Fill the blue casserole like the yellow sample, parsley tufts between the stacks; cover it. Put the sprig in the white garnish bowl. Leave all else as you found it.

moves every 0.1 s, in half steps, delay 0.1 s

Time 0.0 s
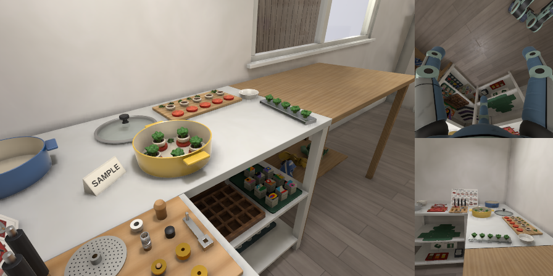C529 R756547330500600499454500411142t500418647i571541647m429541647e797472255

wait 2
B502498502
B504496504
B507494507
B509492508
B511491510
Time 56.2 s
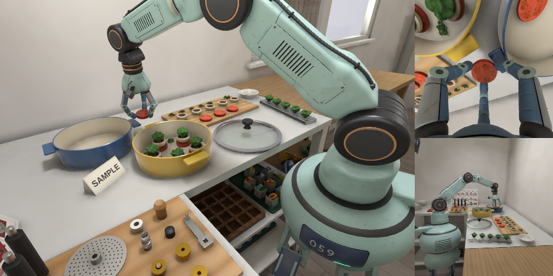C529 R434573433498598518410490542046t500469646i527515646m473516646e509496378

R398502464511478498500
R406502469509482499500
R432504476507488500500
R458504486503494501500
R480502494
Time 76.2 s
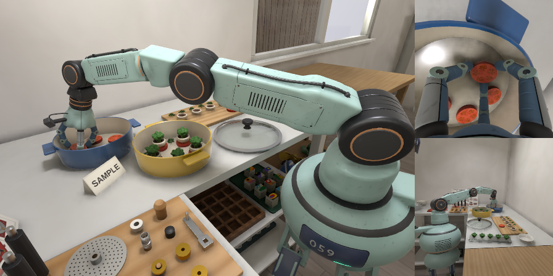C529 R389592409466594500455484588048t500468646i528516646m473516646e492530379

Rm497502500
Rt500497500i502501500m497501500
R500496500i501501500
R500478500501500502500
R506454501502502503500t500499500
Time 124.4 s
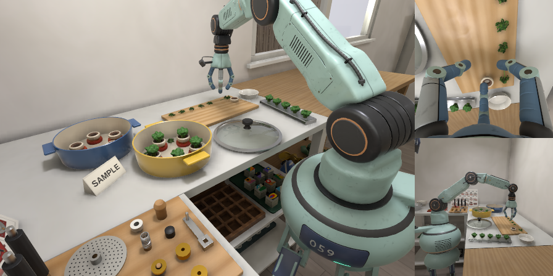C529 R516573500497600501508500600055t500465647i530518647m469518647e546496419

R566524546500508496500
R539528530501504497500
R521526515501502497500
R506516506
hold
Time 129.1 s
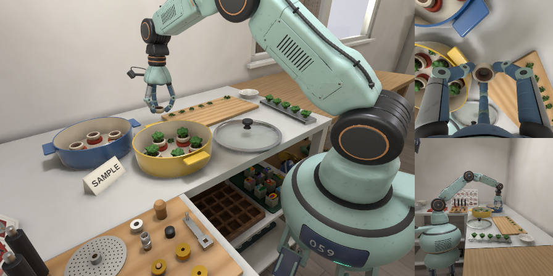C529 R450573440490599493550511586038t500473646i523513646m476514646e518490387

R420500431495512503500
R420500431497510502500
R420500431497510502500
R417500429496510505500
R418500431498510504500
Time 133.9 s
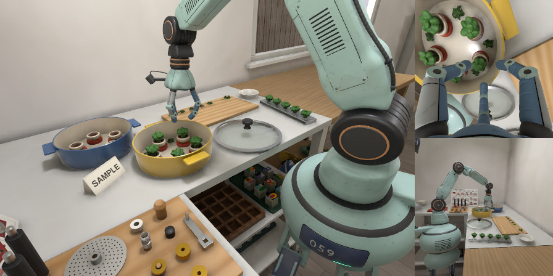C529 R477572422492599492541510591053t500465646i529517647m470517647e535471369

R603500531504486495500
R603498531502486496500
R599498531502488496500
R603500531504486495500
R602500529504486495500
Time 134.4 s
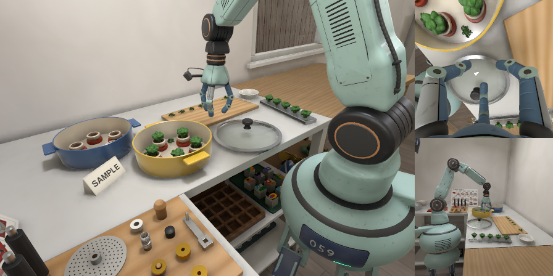C529 R508572431494600495527507596053t500465646i529517647m470517647e549465368

R602500529503486498500
R601500532503486498500
R604500532502488496500
R604500532502488496500
R600500530504488495500
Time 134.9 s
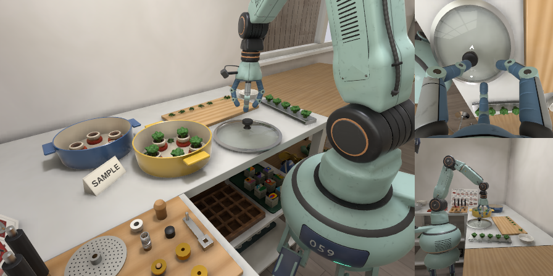C529 R534572439496600497516504599053t500465646i529517647m470517647e556463370

R600500530504488495500
R601500532502488496500
R604500532502488496500
R603500533502490496500
R601502532502490496500
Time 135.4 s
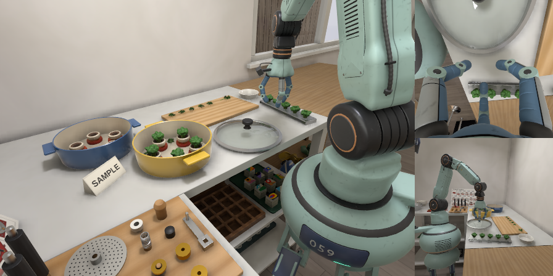C529 R562572447497600499504501600053t500465646i529517647m470517647e565463374

R604508532502490496500
R599516531502492496500
R588522528502494496500
R559526520501496497500
R533528512501496497500
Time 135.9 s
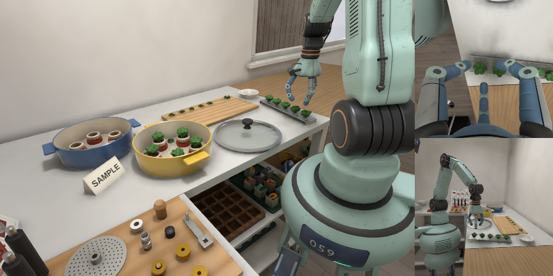C529 R588575455499600500495500600053t500465646i529517647m470517647e575464384

R513520506
R503508501
hold
hold
hold
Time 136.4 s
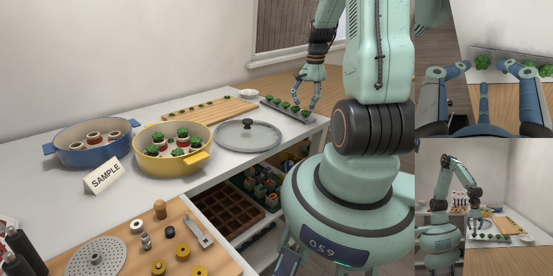C529 R593579457500600500494500600053t500465646i529517647m470517647e577466387

hold
hold
R501512497
R500524496500502500500
R500534496
R500536496t500506500i494497500m505497500
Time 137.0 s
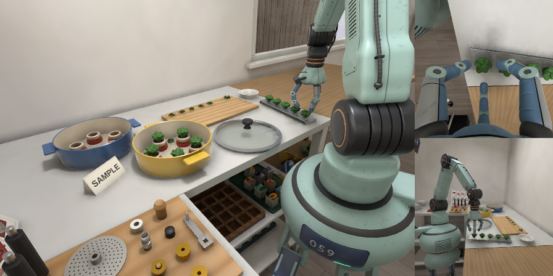C529 R593583456500600500494500600053t500465646i529517647m470517647e577466388

R499530498t500512500i489494500m511494500
R500520500t500512500m511494500
R500510500t500502500i496498499m504498499
R500506500t500504498i493496497m507496497
Ri492496496
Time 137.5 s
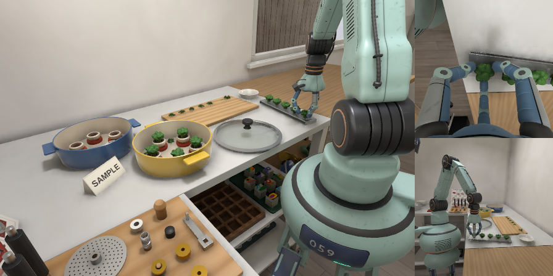C529 R593588456500600501495499600037t500474647i523513647m477513647e578468392

Ri493496497m506496497
Rm506497498
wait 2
R500494500
R500482500
R500466500
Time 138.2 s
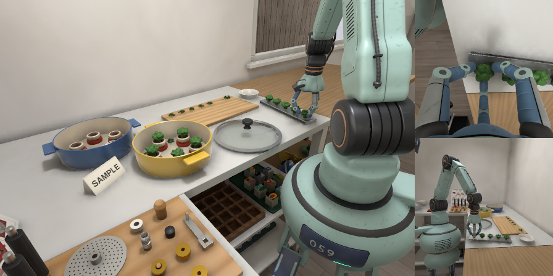C529 R593588456500600500494500600035t500474646i522512646m477513646e578468392

R493450497
R470436493
R441432487
R416448478
R400468474
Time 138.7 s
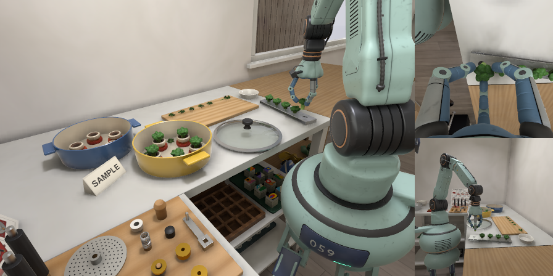C529 R586574454500600501495499600035t500474646i522513646m477513646e574464382

R395484475498500501500
R394492473i495496498
R393498474
R392502473
R392502473
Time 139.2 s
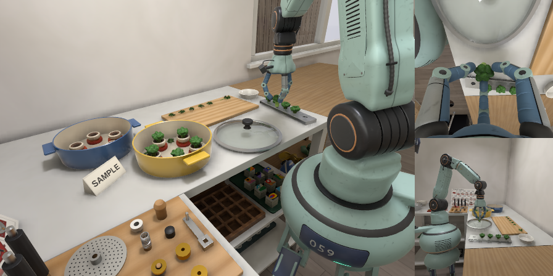C529 R558569447501600500494500600035t500474646i522512646m478513646e563462371

R394502473
R393502474
R390500474
R393500474
R394502473
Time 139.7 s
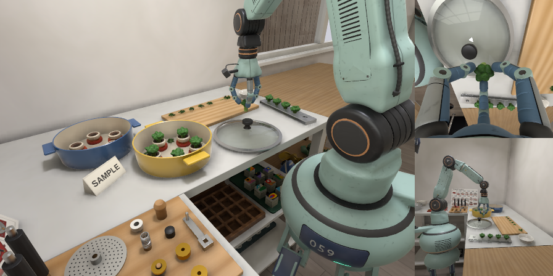C529 R528569439501600500494500600035t500474646i522512646m478513646e554464367

R392502473
R393502474499498503500
R390502474
R393502474
R394500473
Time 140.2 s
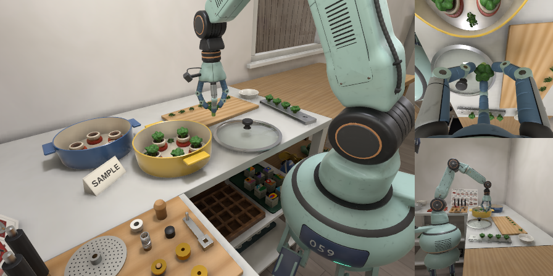C529 R496569430501600500494500600035t500474646i522512646m478513646e541468368

R393500474
R390502474498500501500
R390502474
R393502474
R394502473499500503500
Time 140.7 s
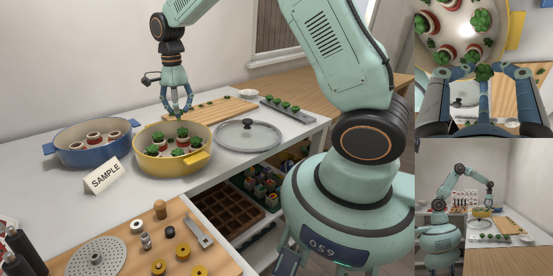C529 R469569423501600500494500600035t500474646i522512646m478513646e529475370

R394500473
R394500473
R395502475
R394502476
R398502476
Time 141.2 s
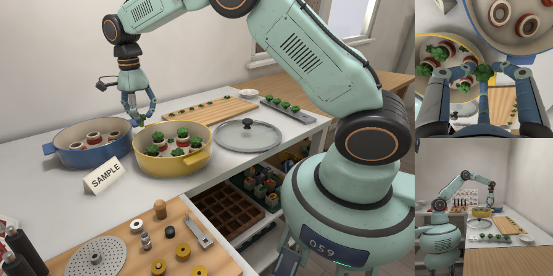C529 R437569415501600500494500600035t500474646i522512646m478513646e509494374

R408502476t500505498m505496498
R431504483
R456504489
R479502496
R493504500
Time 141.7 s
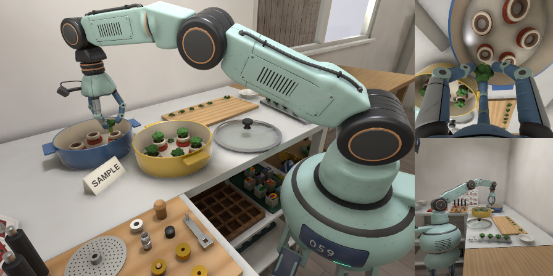C529 R418570410501600500494500600035t500474646i522512646m477512646e498512377

hold
hold
hold
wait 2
R502516499
R502534499
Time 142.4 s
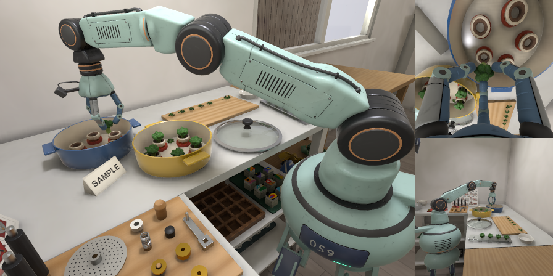C529 R417570410500600500494500600035t500474646i522512646m477512646e498513378

R500548500
R498554501
R500542500
R500528500t500504499i496498499m505498499
R500512500t500501500i499499500m502499500
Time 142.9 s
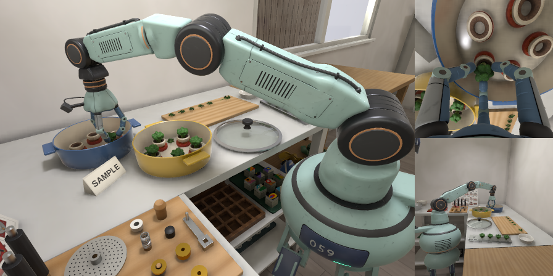C529 R418582410501600500494500600035t500474646i522512646m477512646e497513376

R500506500t500499500i501500500m499500500
Rt500497500i503501500m497501500
Rt500495500i504503500m495503500
Rt500494500i506504500m495504500
Rt500496500i504503500
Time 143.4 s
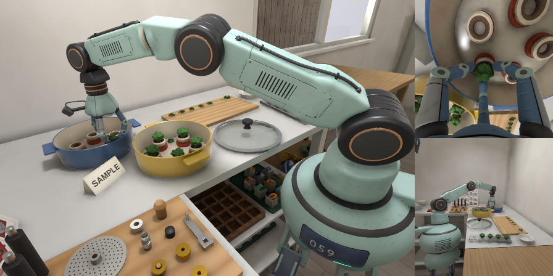C529 R417584410500600500494500600041t500471646i525513647m475513647e497513376

R500496500
R501478502
R506458506500498500500
R533446515501494502500
R564442524501492502500t500499500i501501500m499501500
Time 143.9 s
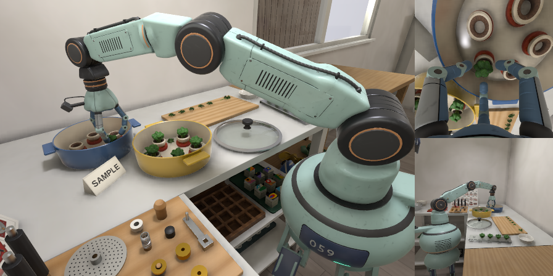C529 R418580410500600500493500600050t500467646i529516647m471517647e498512377

R590456529500490500500
R598476534501488497500t500499500
R602488536502488499500
R605496537502488499500
R606498536501488497500
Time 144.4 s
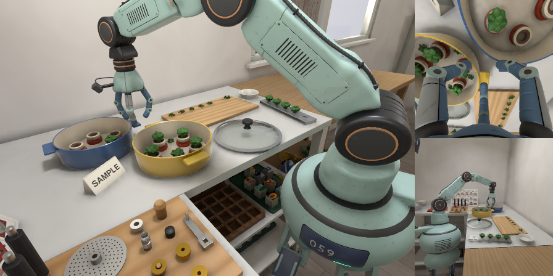C529 R441570419499600500483499599052t500466646i530517647m470517647e514489374

R604500535501488497500
R602502536502488499500
R604502535502486499500
R604500535501486497500
R605500537501486497500
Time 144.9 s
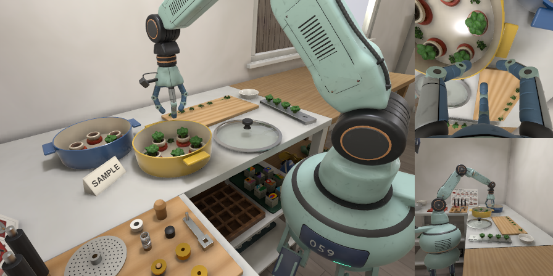C529 R470570429499600501471498596053t500466646i530517647m470517647e529476372

R601500534502486499500
R604500535503484498500
R605500534502484496500
R604500535501486497500
R604500535502486499500
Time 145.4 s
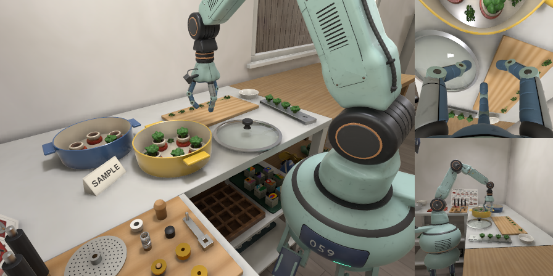C529 R499570438499600502458498591053t500466646i530517647m470517647e542469372

R603500533502486499500
R604500535502484496500
R605500537502484496500
R604502535501486497500
R606502536501486497500
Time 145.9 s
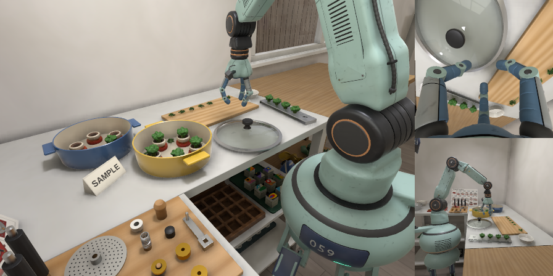C529 R527570448499600503445497583053t500466646i530517647m470517647e552465374

R605500537502488496500
R605500537503488498500
R604502535502488499500
R603502533501488497500
R605506537501488497500
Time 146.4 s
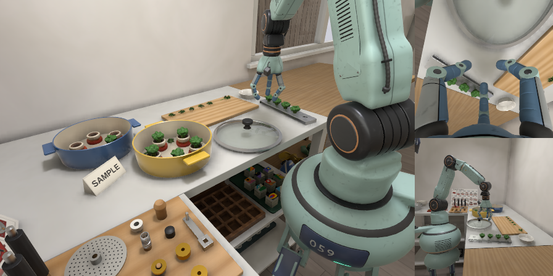C529 R556571458499600504435496576053t500466646i530517647m470517647e562465380

R602512536501490497500
R597524532502490496500
R583532529502492496500
R556536519501494497500
R528536511
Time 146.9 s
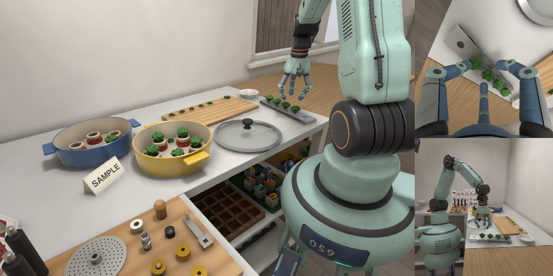C529 R583576467499600505428496569053t500466646i530517647m470517647e573467391

R509522504
R500508500502500499500
R500502500
hold
hold
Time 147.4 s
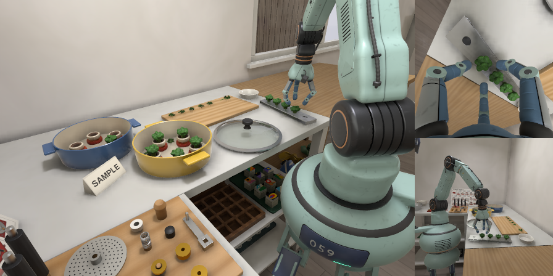C529 R587581469500600506427496568053t500466646i530517647m470517647e575469394

hold
hold
R500518496
R499536494t500505500i495497500m505497500
R500536496t500511500i489494500m511494500
R500528500t500511500m511494500
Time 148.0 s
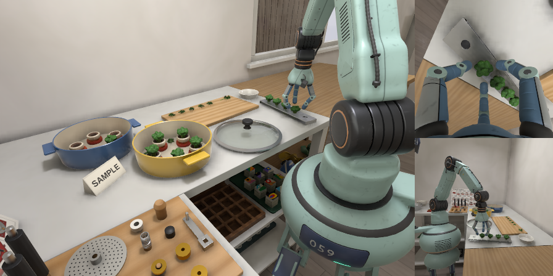C529 R587586468500600506427496568048t500468646i528516647m472516647e575470396

R500518500t500502500i497498499m503498499
Rt500504498i494496497m506496497
Ri493496497m507496497
R500504500
Ri494497498
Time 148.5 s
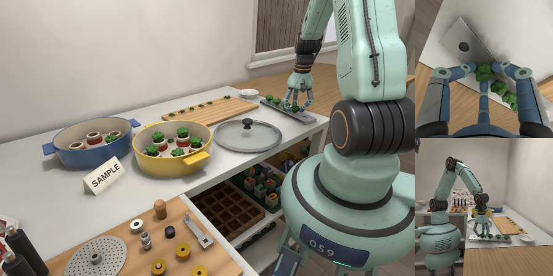C529 R587589468500600506427496568036t500474646i522513646m477513646e575471398

hold
R500500500
R499494498
R499484498
R500466500t500502499i497498499m504498498
R494452499
R470438493500496500500
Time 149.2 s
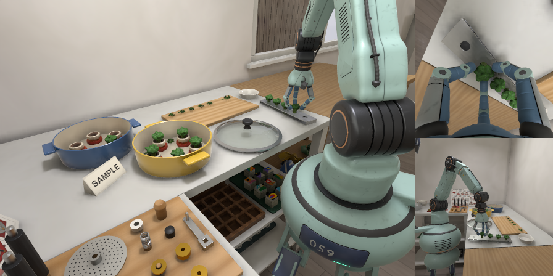C529 R587585468500600506427496568036t500474646i522513646m477513646e575470396

R442430489500494500500m504498499
R419444482498494501500
R402466478499494503500t500504499i496498499m505497499
R398484478501494502500i495497498
R395492478501494502500t500505499i494497498m506496498
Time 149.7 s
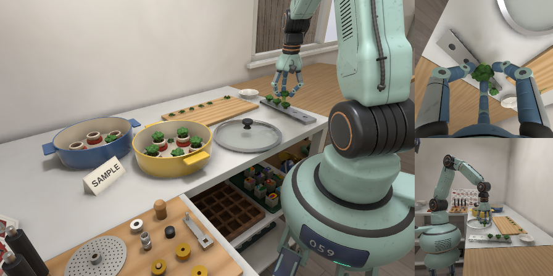C529 R570570464500600506424496564036t500474646i522513646m477513646e567465384

R394496476499492503500
R394500476499492503500
R394500476500492504500
R394500476500492504500
R394500476500490504500
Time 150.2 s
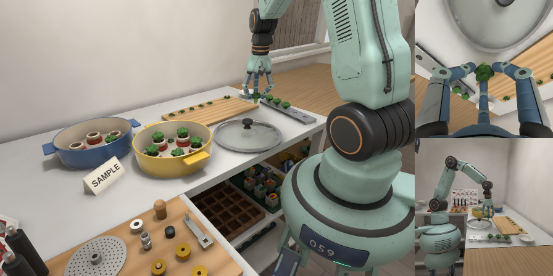C529 R540569457498600506419495559036t500474646i522513646m477513646e557465378

R395502478499490503500
R395502478499490503500
R394500476502490503500
R394500476502492503500
R394500476500492504500
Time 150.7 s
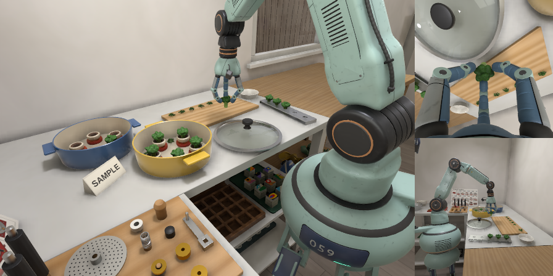C529 R508569449496600507414493551036t500474646i522513646m477513646e545468375

R394500476500490504500
R395500478502490503500
R397500477501490502500
R394500476501490502500
R397500477500492504500m507497497
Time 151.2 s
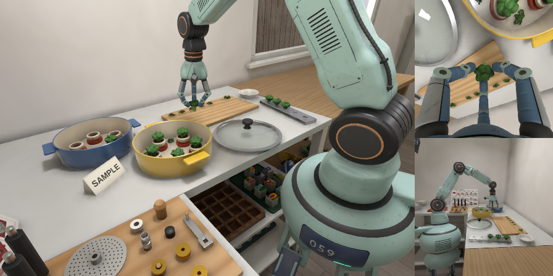C529 R479569443494600508410491543036t500474646i522513646m477513646e533475376

R395500478500492504500
R394500476502492503500
R397500477502492503500
R397500477501492502500
R394500476501492502500
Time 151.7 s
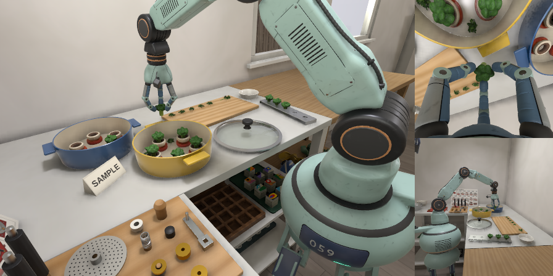C529 R453569436492599508408489536035t500474646i522513646m478513646e522483377

R394502476500492504500
R397500477500494504500
R399500477501494502500
R409502481501494502500
R430504485
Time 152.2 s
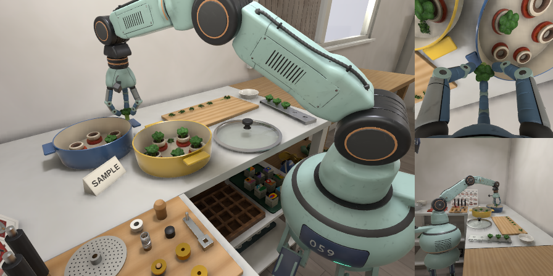C529 R424569430491599509405488530035t500474646i522513646m478513646e505502381

R454504490
R479502496
R494502501
hold
hold
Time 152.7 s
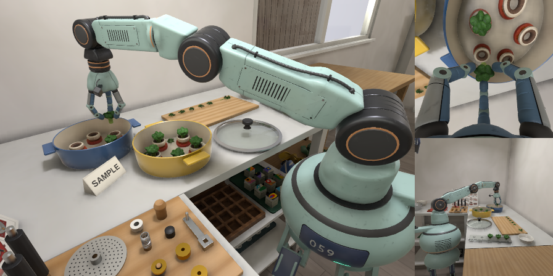C529 R413570427490599509405488529035t500474646i522513646m478513646e498520385

R500500500501500502500t500505498m506497498
hold
hold
hold
R500512500498492497500
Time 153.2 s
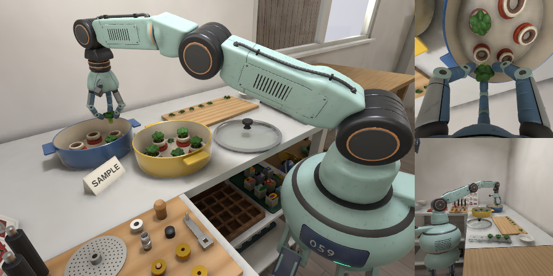C529 R413570427489599509405487529035t500475646i522513646m478513646e498518385

R498528501499486494500t500503499i497498499m504498499
R498548504499488494500
R498558501500492496500
R500548500
R502532499500498500500t500502499i497498499m503498499
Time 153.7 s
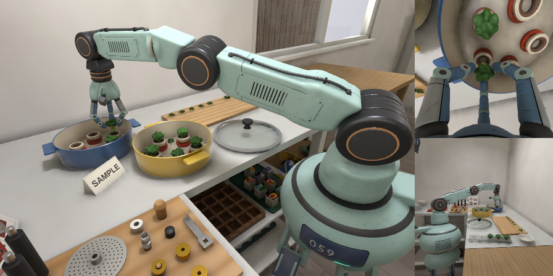C529 R413580427492599507403491521036t500474646i523513646m477513646e496524386

R500516500t500501500i499499500m501499500
R498506501t500499500i501501500m499501500
R500504500t500497500i503502500m497502500
Rt500495500i505503500m496503500
Rt500494500i505503500m495502500
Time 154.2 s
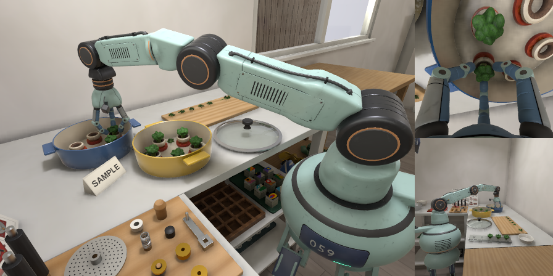C529 R413584427492599507402491520040t500472646i524514647m475515647e496523385

hold
R500496500m498501500
R499476498502500503500
R503456498503500505500
R529444506500502500500
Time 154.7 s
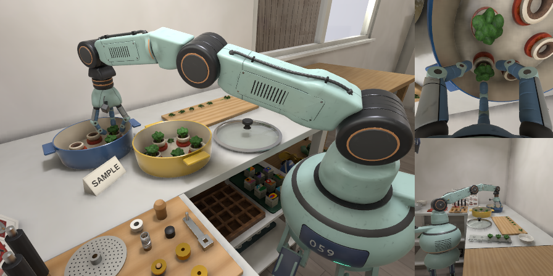C529 R413582427491599508402490520050t500467646i529517647m471517647e497521385

R557448517497504495500t500498501i501501500m499501500
R579468526498506497500
R598488529499508498500t500499500
R606496531499508498500
R604500532498510497500
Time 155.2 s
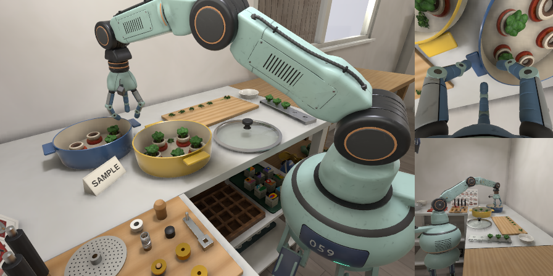C529 R430572432492599507403491524053t500466647i530517647m471517647e508499382

R601502532498510497500
R600500530499510498500
R604498532499510498500
R604500532499510498500
R603500531498510497500
